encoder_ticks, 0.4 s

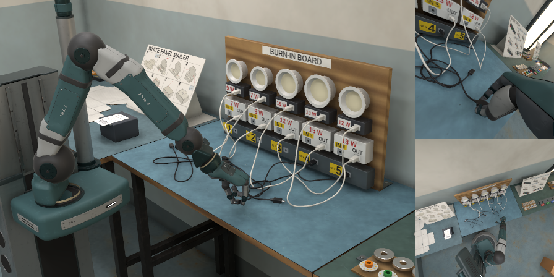R joints -41 17 125 -1 20, 431 351 35, -8 19 -98, 91 42 0, 4, tips 15 34 125, 15 61 126, 6 44 67. Torso joints 473. Base. Camera 1378 -687 802, -66 65 -38, 71 70 -5
1587,2243,3466,2040,2270,4,15,34,125,15,61,126,6,44,67,473,0,0,2048

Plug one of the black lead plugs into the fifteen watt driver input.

1601,2274,3451,2042,2072,0,15,41,123,17,53,124,6,44,67,473,0,0,2048
